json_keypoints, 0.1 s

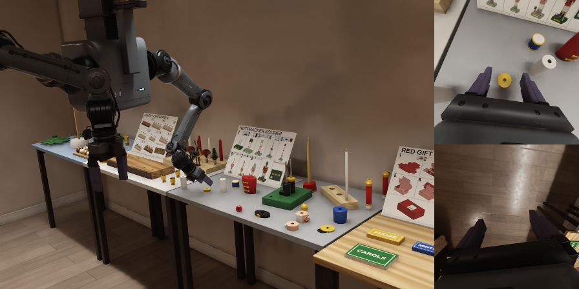R 349 -417 1160, 0 0 -100, 0 100 0, 94. L 80 493 834, 21 67 -71, 95 -30 0, 62. Base. Camera 1230 -1268 1532, -50 83 -23, 86 50 -7
{"right": {"points": [348.9, -416.6, 1280.2, 349.0, -473.6, 1160.2, 349.0, -359.6, 1160.2]}, "left": {"points": [54.6, 412.5, 918.7, 119.1, 481.2, 833.7, 40.5, 505.6, 833.7]}, "base": [0.0, 0.0, 0.000]}

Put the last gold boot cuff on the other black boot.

{"right": {"points": [348.8, -416.6, 1280.2, 348.8, -473.6, 1160.2, 348.8, -359.6, 1160.2]}, "left": {"points": [55.5, 415.6, 901.8, 120.0, 484.2, 816.7, 41.4, 508.7, 816.7]}}
